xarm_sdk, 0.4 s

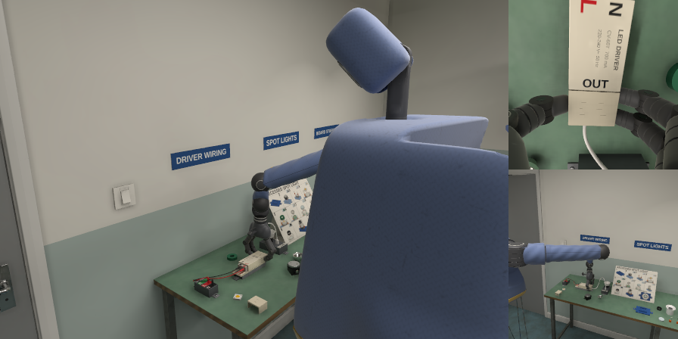R 837 -282 842, 7 0 -100, 98 20 6, 51, tips 0 -38 166, 15 36 167, -15 36 167. Base. Camera -299 621 1584, 77 -60 -22, -62 -79 -2
arm.set_servo_cartesian([836.6, -282.2, 842.2, 176.4, 1.0, 101.7])
arm.set_gripper_position(286)
arm.move_thumb(0.0, -37.9, 166.2)
arm.move_index(15.2, 36.1, 166.5)
arm.move_middle(-15.2, 35.6, 166.5)
base.move(0.0, 0.0, 0.0)

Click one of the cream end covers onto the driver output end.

arm.set_servo_cartesian([836.5, -283.2, 835.5, 176.6, 1.0, 101.7])
arm.set_gripper_position(203)
arm.move_thumb(0.0, -14.7, 157.4)
arm.move_index(15.2, 19.2, 162.0)
arm.move_middle(-15.2, 19.8, 161.9)
